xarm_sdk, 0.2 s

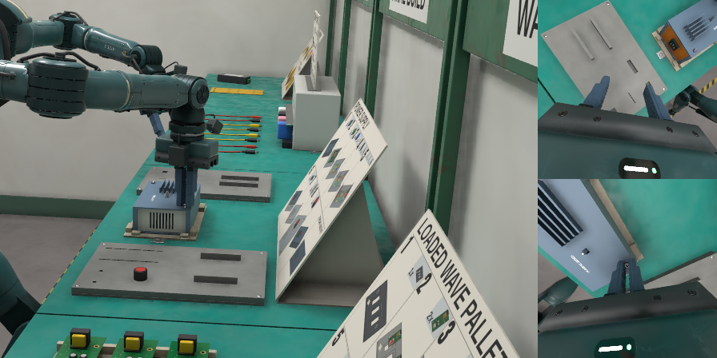R 515 -75 71, 0 0 -100, 94 -33 0, 8. L 448 272 114, 41 -41 -82, -71 -70 0, 60. Base. Camera 674 -1444 508, 0 96 -27, 100 2 5
right.set_servo_cartesian([515.3, -74.7, 71.4, -179.9, 0.2, 70.9])
right.set_gripper_position(61)
left.set_servo_cartesian([447.6, 272.3, 113.7, -179.9, -35.1, -45.5])
left.set_gripper_position(463)
base.move(0.0, 0.0, 0.0)

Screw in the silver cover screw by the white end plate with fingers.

right.set_servo_cartesian([516.0, -74.1, 71.5, -180.0, -0.3, 42.5])
right.set_gripper_position(0)
left.set_servo_cartesian([447.7, 272.4, 113.7, -179.9, -35.1, -45.5])
base.move(0.1, 0.0, 0.0)
